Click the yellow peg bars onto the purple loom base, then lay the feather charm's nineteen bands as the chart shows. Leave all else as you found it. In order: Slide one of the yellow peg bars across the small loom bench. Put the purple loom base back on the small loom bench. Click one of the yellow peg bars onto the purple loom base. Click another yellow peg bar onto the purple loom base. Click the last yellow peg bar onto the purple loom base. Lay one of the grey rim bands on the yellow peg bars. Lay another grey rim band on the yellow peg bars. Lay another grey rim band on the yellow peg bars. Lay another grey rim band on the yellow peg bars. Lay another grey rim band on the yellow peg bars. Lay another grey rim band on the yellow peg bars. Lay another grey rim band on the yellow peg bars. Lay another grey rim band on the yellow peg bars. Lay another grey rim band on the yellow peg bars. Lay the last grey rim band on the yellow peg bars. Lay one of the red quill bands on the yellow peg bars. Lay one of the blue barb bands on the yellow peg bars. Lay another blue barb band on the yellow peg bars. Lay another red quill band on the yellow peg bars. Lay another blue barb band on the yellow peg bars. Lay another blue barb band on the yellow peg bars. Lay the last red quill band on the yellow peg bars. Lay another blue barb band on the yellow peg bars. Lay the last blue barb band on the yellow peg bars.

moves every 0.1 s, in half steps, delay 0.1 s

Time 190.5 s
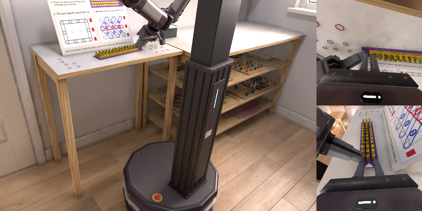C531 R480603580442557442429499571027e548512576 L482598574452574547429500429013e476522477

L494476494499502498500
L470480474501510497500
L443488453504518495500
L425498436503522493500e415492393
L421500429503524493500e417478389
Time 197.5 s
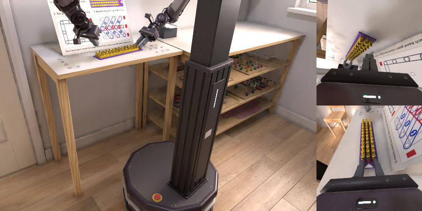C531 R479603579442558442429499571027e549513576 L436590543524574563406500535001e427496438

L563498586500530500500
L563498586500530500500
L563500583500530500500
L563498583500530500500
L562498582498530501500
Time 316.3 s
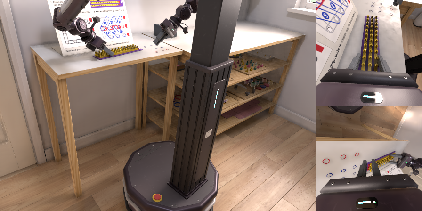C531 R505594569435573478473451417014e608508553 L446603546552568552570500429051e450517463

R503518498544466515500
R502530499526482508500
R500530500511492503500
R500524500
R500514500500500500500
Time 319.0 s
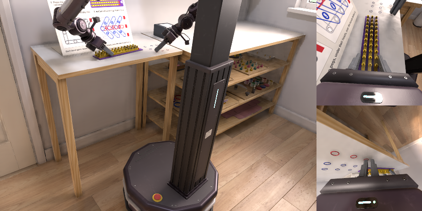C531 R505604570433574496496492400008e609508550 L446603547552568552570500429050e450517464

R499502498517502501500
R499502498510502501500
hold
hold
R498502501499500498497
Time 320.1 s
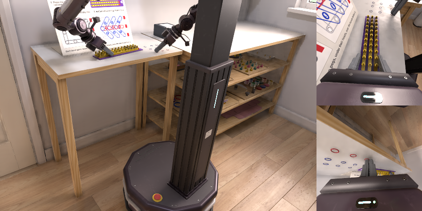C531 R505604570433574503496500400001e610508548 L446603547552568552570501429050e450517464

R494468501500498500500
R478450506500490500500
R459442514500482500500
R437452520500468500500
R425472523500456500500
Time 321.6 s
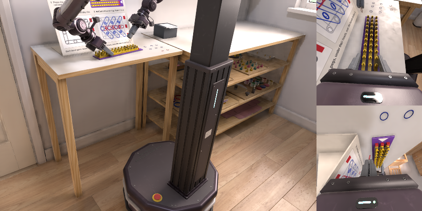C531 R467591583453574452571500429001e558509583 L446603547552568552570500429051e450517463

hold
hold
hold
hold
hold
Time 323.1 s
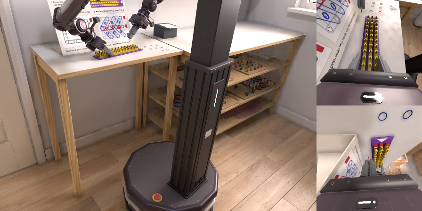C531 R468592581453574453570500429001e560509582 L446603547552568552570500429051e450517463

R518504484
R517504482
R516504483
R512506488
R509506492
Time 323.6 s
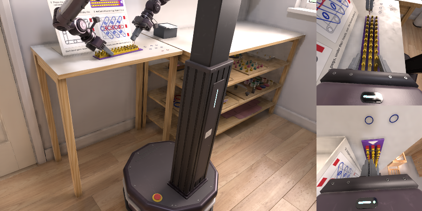C531 R473593577453574453571501430001e566511581 L446603547552568552570500429050e450517463

R504506495
hold
R499504498
hold
R500502500
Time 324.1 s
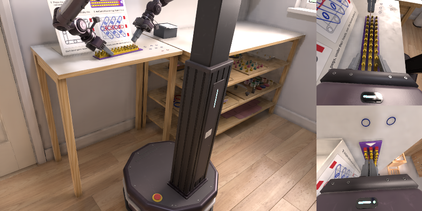C531 R474594576453574453571500430001e566511580 L446603547552568552570500429050e450517463

R500502500
R499504498
R501504497
R504502495
R506502491
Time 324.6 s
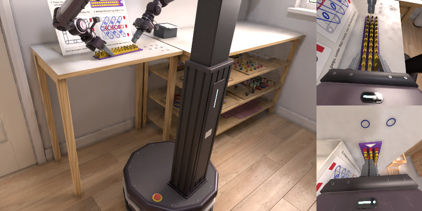C531 R474595576453574453571500430001e567511580 L446603547552568552570500429050e450517463

R508502490
R509504492
R507506496
R504508495
R500508493
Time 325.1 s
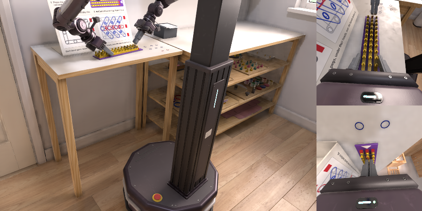C531 R476597574452574453571501430001e569512579 L446603547552568552570500429050e450517463

R497506492
R501502497
R505500504
R506500506
R504500502
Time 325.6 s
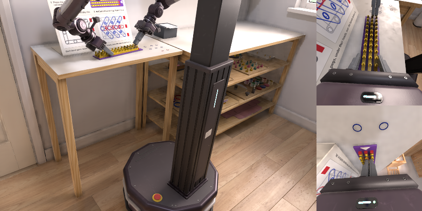C531 R477597574453574453571501430001e569512579 L446603547552568552570500429050e450517463

R500500493
R496500486
R490502487
R486504492
R483500499
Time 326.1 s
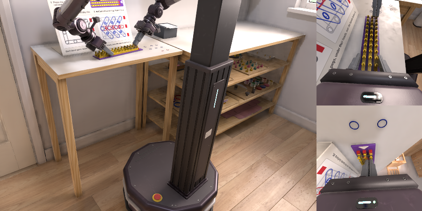C531 R475598572453574453571500430001e568512578 L446603547552568552570500429050e450517463

R479494501
R480494503
R482496504
R478496499500500500500
R479498489
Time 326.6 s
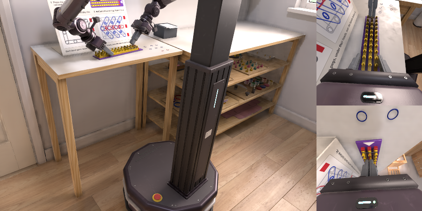C531 R471597573453574452571500430001e564512579 L446603547552568552570500429050e450517463

R480500487
R483500487
R489500493
R495502496
R499502498
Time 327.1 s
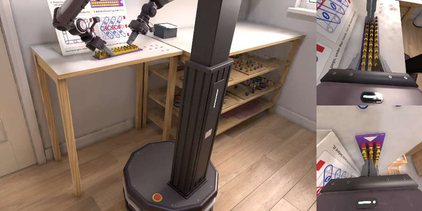C531 R468597571453575453571500430001e561513578 L446603547552568552570500429050e450517463

R503502498
R502504496
R501504494
R503502493
R505500492
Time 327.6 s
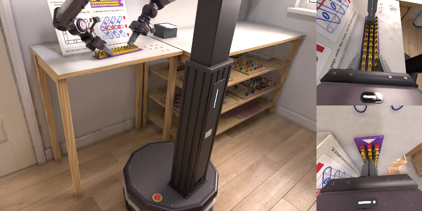C531 R469598570453575453571500430001e563513578 L446603547552568552570500429050e450517463

R504496491
R505494490
R507494489
R509498488
R510500486
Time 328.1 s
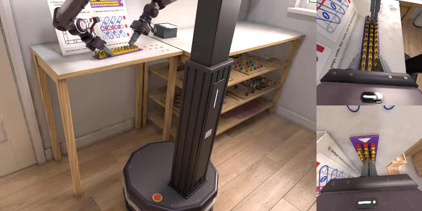C531 R471597568453575453571500430001e566513577 L446603547552568552570500429050e450517463

R509502485
R504506488
R499510494
R491508501
R485504507
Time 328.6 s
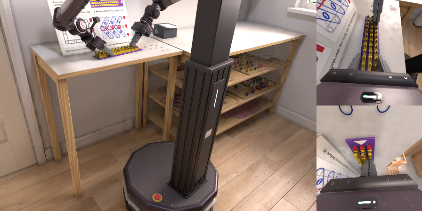C531 R472598568453575453571500430002e566514577 L446603547552568552570501429050e450517463

R480502513
R478502514
R479502511
hold
hold
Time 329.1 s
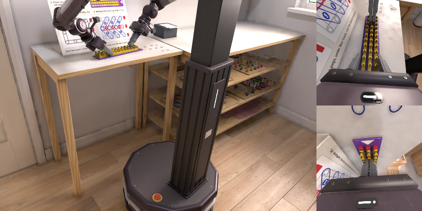C531 R470598570454575452571499430001e562513578 L446603547552568552570501429050e450517463

hold
R492502498501502502507
hold
hold
hold
R495500496
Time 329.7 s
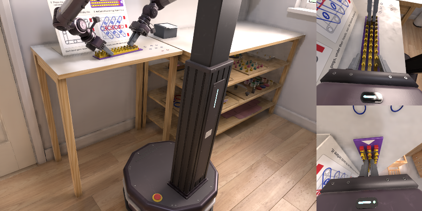C531 R469598570453575453571500430006e562513578 L446603547552568552570500429050e450517463

R495496496
R495486496500500500507
R496474498500502500500
R499476503504514495500
R500486504509534488500
R501496506515550482500
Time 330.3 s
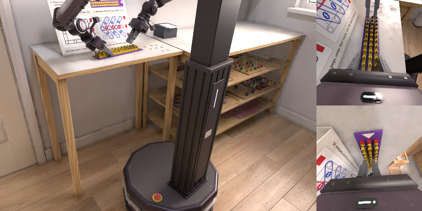C531 R468594570452577458565500424014e569514576 L445603547552568552570500429050e450517463

R501498509516556481500
R501500509516556481500
R501500509518558480500
R501500506517558478500
R503500505514556477500
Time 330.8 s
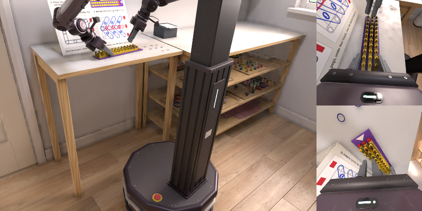C531 R469593573456590497517505402014e576518566 L446603547552568552570501429050e450517463

R507502503510556475500
R508504502508556474500
R508504502502556473500
R507504500499556472500
R509504499499556472500
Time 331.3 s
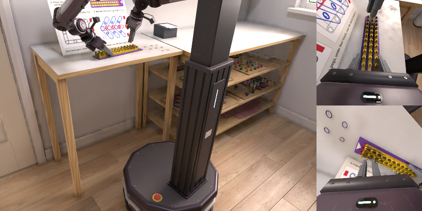C531 R471594574484597519466513407014e565522557 L446603547552568552570501429050e450517463

R511504498499554472500
R508506497499548475500
R507508496499540479500
R503510498500526486500
R503510501500510493500
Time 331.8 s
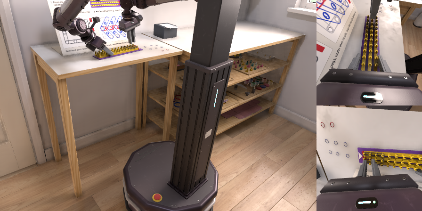C531 R473596573516597518433524429014e551523553 L445603547552568552570500429050e450517463

R501508502
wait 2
R500500500
hold
R500500500500500500496
hold
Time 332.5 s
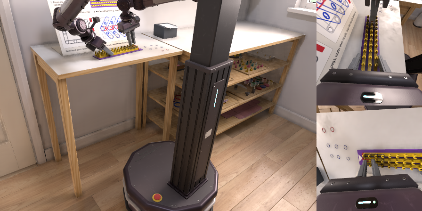C531 R473597573518597518432525431014e550522553 L445603547552568552570501429050e450517463

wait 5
R500500500500500500505
hold
hold
hold
hold
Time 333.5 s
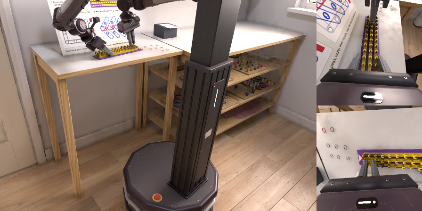C531 R473597573518597518432525431014e550522553 L445603547552568552570501429050e450517463

hold
R500500500500500500496
hold
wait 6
R503500501500500500504
hold
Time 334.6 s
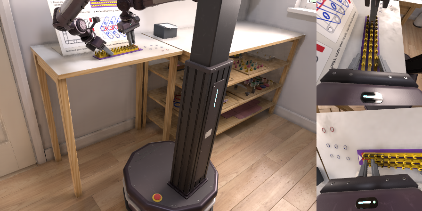C531 R473597573518597518432525431010e550522553 L445603547552568552570501429050e450517463

hold
hold
R500500500500500500496
hold
hold
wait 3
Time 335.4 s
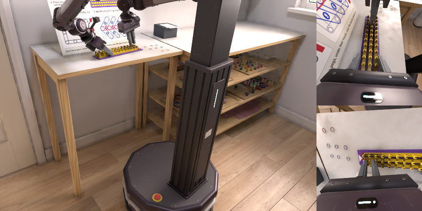C531 R473597573518597518432525431010e551522553 L445603547552568552570501429050e450517463

hold
hold
R500500500500500500504
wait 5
R501500502500500500495
hold
hold
hold
hold
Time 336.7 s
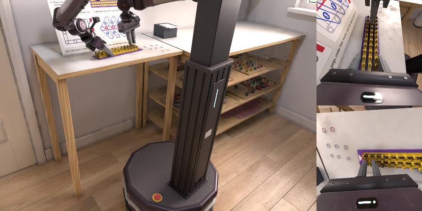C531 R473597573518597518432525431009e551522553 L445603547552568552570501429050e450517463

hold
hold
hold
R500500500500500500506
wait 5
R500500500498500501495
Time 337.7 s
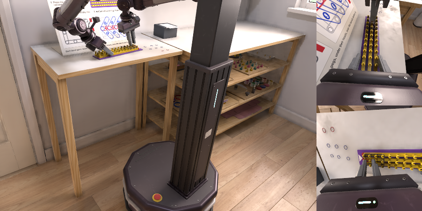C531 R473597573518597518432525431015e551522553 L445603547552568552570501429050e450517463

hold
R500500500500500500500
hold
hold
hold
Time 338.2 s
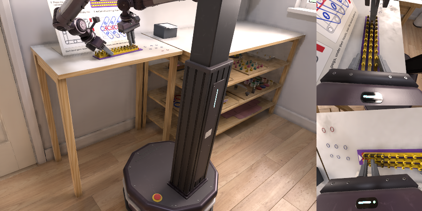C531 R473597573517597518432525431010e551523553 L445603547552568552570501429050e450517463

R500504500
R500506500
R500506500
R500506500
R499504498
R497502495498500501500
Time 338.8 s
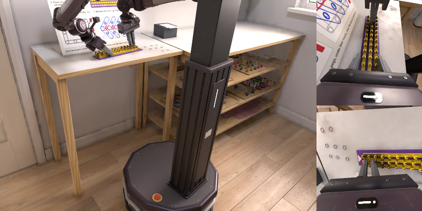C531 R473598573517597518432525431009e550522553 L445603547552568552571501429050e450517463

R497504495489500509500
R498504497479500520500
R498506497477500524500
R498506497479500523500
R498506497487500513500
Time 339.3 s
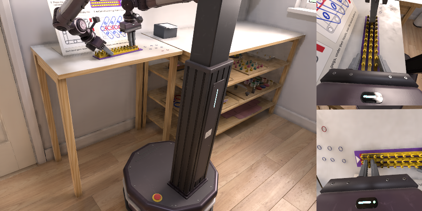C531 R473599573504600504430506429008e555524545 L445603547552568552570501429050e450517463

R499508498
R499512498498500501500
R499516498
R499518498
hold
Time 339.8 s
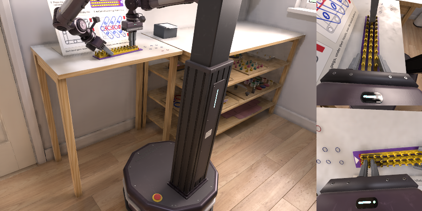C531 R473599573500600501430501429009e555524544 L445603547552568552571501429050e450517464

R501520497
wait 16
R501516497
R501512497
R501508497
R501504497
R501500497
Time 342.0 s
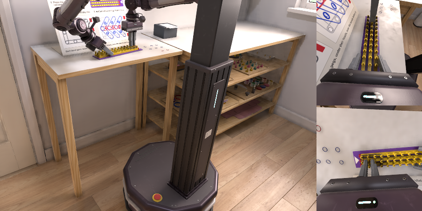C531 R473599573500600500430501429009e555525544 L445603547552568552571501429050e450517463

R501496497500500500500
R501494497504500495500
R501496502508500490500
R499496503517500485500
R503496501521500480500
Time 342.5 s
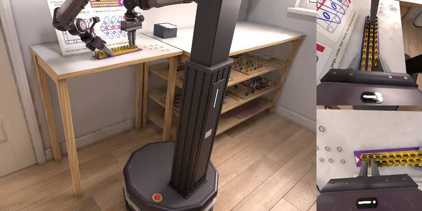C531 R473598573507599507430511429010e554524548 L445603547552568552571501429050e450517463

R504494502517500482500
R501496502513500487500
R501498502507500493500
hold
hold
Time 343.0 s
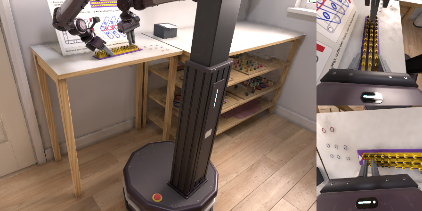C531 R473597573518597518432525431010e551523553 L445603547552568552571501429050e450517463

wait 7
R500500500500500500505
hold
hold
hold
R500500500500500500496
hold
hold
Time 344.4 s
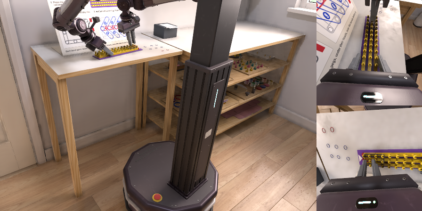C531 R473597573518597518432525431015e551523552 L445603547552568552571501429050e450517463

hold
hold
hold
R501500502500500500504
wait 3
R502500499500500500495
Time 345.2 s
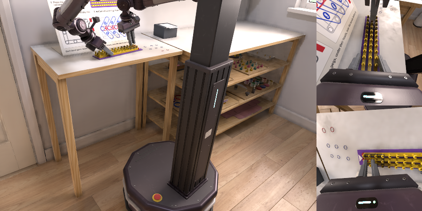C531 R473597573518597518432525431015e551523553 L445603547552568552571501429050e450517463

hold
hold
hold
hold
hold
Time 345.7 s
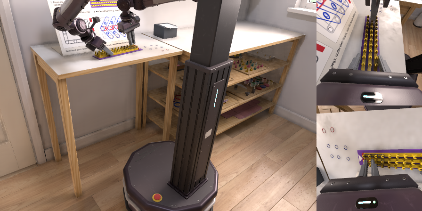C531 R473597573518597518432525431009e551523553 L445603547552568552571501429050e450517463

hold
R500502500500500500505
hold
hold
hold
hold
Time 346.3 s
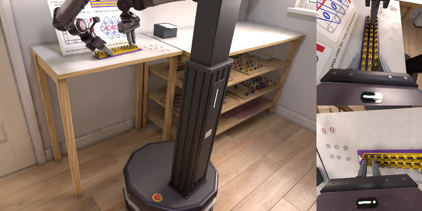C531 R473597573518597518432525431014e551523553 L445603547552568552571501429050e450517463

hold
R501500502500500500496
hold
hold
R500500500
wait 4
R500500500500500500504
hold
hold
hold
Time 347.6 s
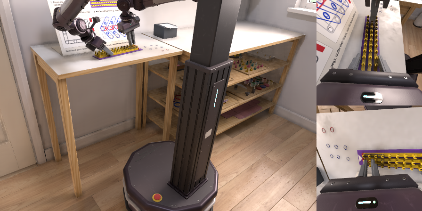C531 R473597573518597518432525431010e550522553 L445603547552568552571501429050e450517463

hold
hold
R501500502500500500496
hold
hold
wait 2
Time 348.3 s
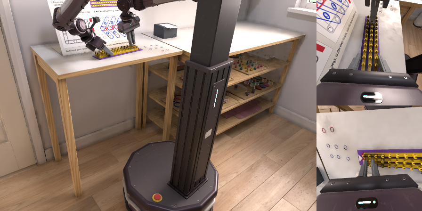C531 R473597573518597518432525431010e551522553 L445603547552568552571501429050e450517463

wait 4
R500500500500500500504
hold
hold
hold
R500498500500500500496
hold
hold
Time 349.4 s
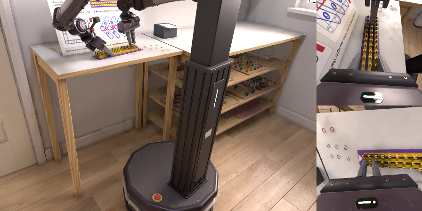C531 R473597573518597518432525431014e550522553 L445603547552568552571501429050e450517463

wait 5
R503500501
hold
hold
hold
R499504503
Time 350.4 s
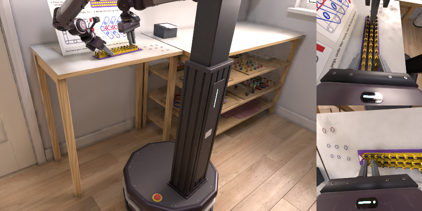C531 R473597573518597518432525431010e551523553 L445603547552568552571501429050e450517463

R500508504
R499508503
R498506501
R499502498
R497500495497500502500
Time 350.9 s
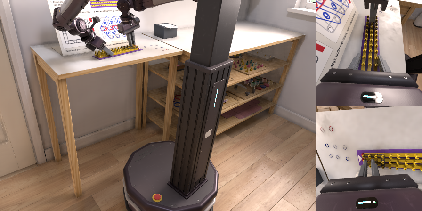C531 R473599574518597518432525431010e550522553 L445603547552568552571501429050e450517463

R497502495488500512500
R499504498481500519500
R499504498477500524500
R499506498479500523500
R500506500488500512500
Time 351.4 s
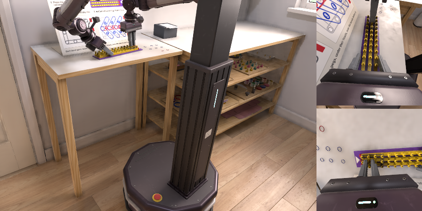C531 R473600573502600502429502429010e555525545 L445603547552568552571501429050e450517463

R500506500
R501508502
R501510502500500500500
R501508502
R501508502
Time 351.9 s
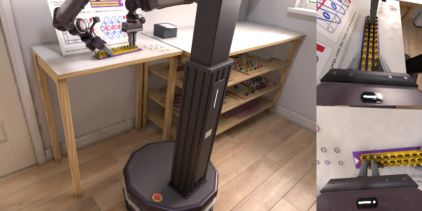C531 R473601573500600500429500429010e555525544 L445603547552568552571501429050e450517464

hold
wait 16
R502502499
R502500499
R500496500
R500494500
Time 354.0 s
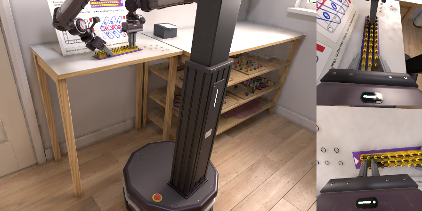C531 R473601573500600500429501429010e555525544 L445603547552568552571501429050e450517463

R500494500
R500492500
R500488500
R500486500
R501482502
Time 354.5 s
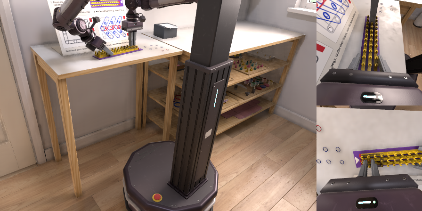C531 R473598573500600500429500429010e556525543 L445603547552568552571501429050e450517463

R502482503501502502503
R505490509506510506500
R513498518515520512500
R518500529524532520500
R525500536531542528500
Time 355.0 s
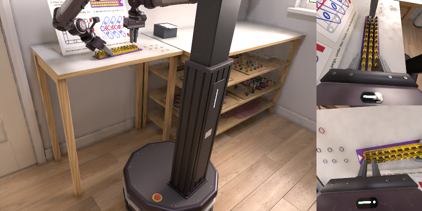C531 R475596577492599512419501441013e565525546 L445603547552568552571501429050e450517463

R528498541533546531500
R530498540533546531500
R528498541534546528500
R531498542534546528500
R532500541534544528500
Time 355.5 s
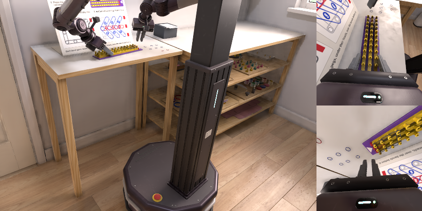C531 R483595588479585549403488479013e578520561 L445603547552568552571501429050e450517463

R531504535529538524496
R519516523519526516500
R509528511512514509500
R503528505
R500520500
